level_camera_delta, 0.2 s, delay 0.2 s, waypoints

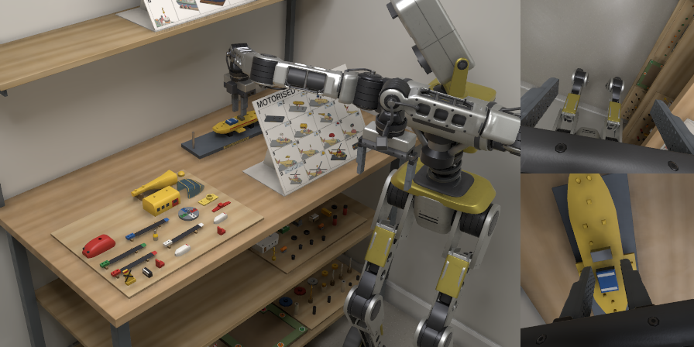R -51 1103 2128, 0 100 1, 68 1 -73, 32. L 304 878 1372, 0 100 0, -82 0 57, 110. Base. Camera 1200, 1 54 84, 100 -2 0

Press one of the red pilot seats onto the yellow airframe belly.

R469495415500472500500 L500500499 B500500500
